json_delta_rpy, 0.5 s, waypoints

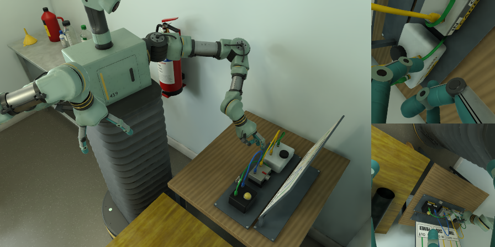R 339 -185 1277, -15 22 -96, -20 95 25, 142, tips 0 -82 147, 71 41 147, -71 41 147. L 506 400 910, 51 26 -82, -21 -89 -41, 34, tips 0 -29 102, 20 -11 147, -20 -11 147. Base. Camera 1003 -361 1890, -58 43 -69, 63 78 -4

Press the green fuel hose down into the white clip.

{"right": {"position": {"x": -0.2, "y": 0.0, "z": 0.0}, "rotation": {"roll": 0.1, "pitch": 0.0, "yaw": 0.0}}, "left": {"position": {"x": 10.0, "y": -12.7, "z": -2.8}, "rotation": {"roll": -5.5, "pitch": 1.1, "yaw": 4.1}, "thumb": {"thumb_x": 0.0, "thumb_y": 0.1, "thumb_z": 0.1}, "index": {"index_x": -0.1, "index_y": 0.0, "index_z": 0.0}, "middle": {"middle_x": 0.3, "middle_y": 0.2, "middle_z": -0.6}}, "base": {"forward": -0.1, "left": 0.1, "turn_left": 0.0}}
